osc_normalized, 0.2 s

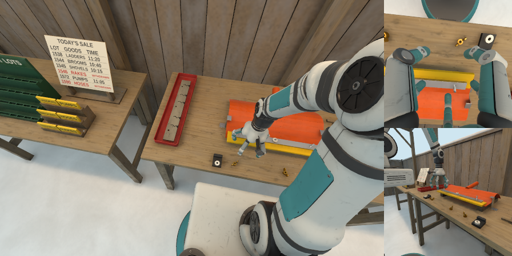R 415 20 124, 0 0 -100, 75 66 0, 111, tips 0 -68 147, 59 -19 147, 36 50 147, -36 50 147, -59 -19 146. Base. Camera 9 200 833, 52 10 -85, 20 -98 0

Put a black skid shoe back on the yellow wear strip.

[-0.093, 0.181, -0.030, -0.001, -0.001, 0.322, -0.18, 0.000, 0.032, 0.000, -0.041, 0.008, -0.001, -0.025, -0.036, 0.000, 0.026, -0.036, 0.000, 0.046, 0.011, 0.000, 0.000, 0.000, 0.000]
